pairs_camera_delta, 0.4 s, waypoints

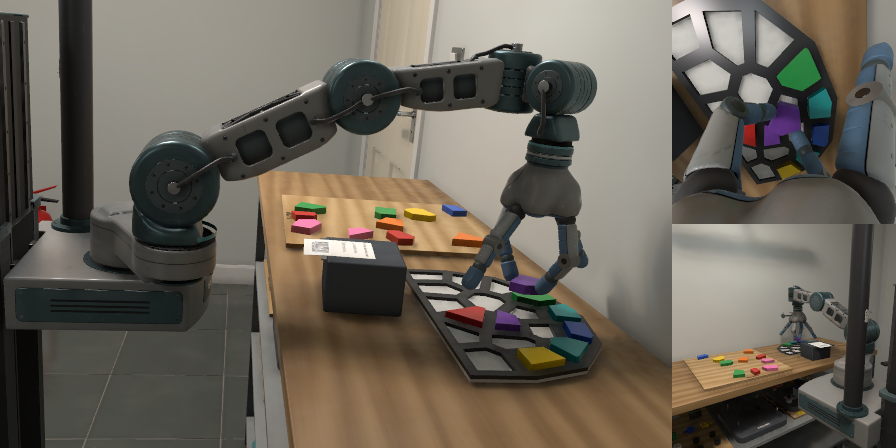R 269 73 938, -9 96 26, 56 27 -78, 35, tips 0 -27 158, 118 0 143, 0 27 157, -114 0 146. Base. Camera 359, 9 -96 -26

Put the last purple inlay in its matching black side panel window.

position x=+0 y=+21 z=+1 rotation rx=-0.3 ry=+0.6 rz=-0.3 grip=-15 thumb thumb_x=+0 thumb_y=+3 thumb_z=-1 index index_x=+0 index_y=+0 index_z=+0 middle middle_x=+0 middle_y=-5 middle_z=-2 ring ring_x=+0 ring_y=+0 ring_z=+0 | base forward=+0 left=+0 turn_left=+0.0
